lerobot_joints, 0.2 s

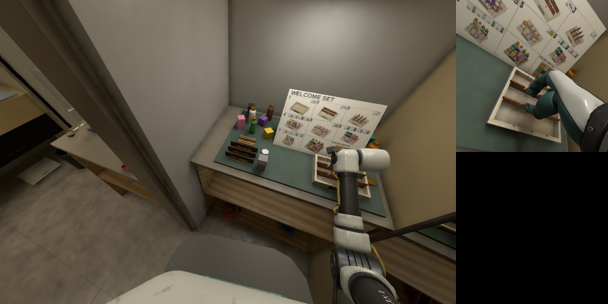R joints 22 20 94 9 -78 17, 550 -375 92, 3 0 -100, 96 -29 3, 20, tips 15 29 124, 24 64 125, 7 64 125, -10 40 66, -22 39 60. Torso joints 380. Base. Camera 77 12 659, 64 13 -76, 20 -98 -1
{"j1.pos": 22.5, "j2.pos": 19.5, "j3.pos": 93.8, "j4.pos": 8.7, "j5.pos": -77.9, "j6.pos": 17.1, "grip.pos": 20, "thumb_x.pos": 15.0, "thumb_y.pos": 29.4, "thumb_z.pos": 124.4, "index_x.pos": 24.1, "index_y.pos": 63.9, "index_z.pos": 125.3, "middle_x.pos": 6.5, "middle_y.pos": 64.1, "middle_z.pos": 125.4, "ring_x.pos": -9.9, "ring_y.pos": 40.1, "ring_z.pos": 66.0, "little_x.pos": -21.5, "little_y.pos": 38.8, "little_z.pos": 59.9, "t1.pos": 380.1, "forward.pos": 0.0, "left.pos": 0.0, "turn_left.pos": 0.0}

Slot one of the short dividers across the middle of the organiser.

{"j1.pos": 23.4, "j2.pos": 18.3, "j3.pos": 92.9, "j4.pos": 7.0, "j5.pos": -78.7, "j6.pos": 17.5, "grip.pos": 21, "thumb_x.pos": 15.1, "thumb_y.pos": 28.8, "thumb_z.pos": 124.4, "index_x.pos": 24.1, "index_y.pos": 64.0, "index_z.pos": 125.2, "middle_x.pos": 6.5, "middle_y.pos": 64.0, "middle_z.pos": 125.4, "ring_x.pos": -10.0, "ring_y.pos": 40.2, "ring_z.pos": 65.7, "little_x.pos": -21.3, "little_y.pos": 38.7, "little_z.pos": 59.9, "t1.pos": 380.1, "forward.pos": 0.0, "left.pos": 0.0, "turn_left.pos": 0.0}
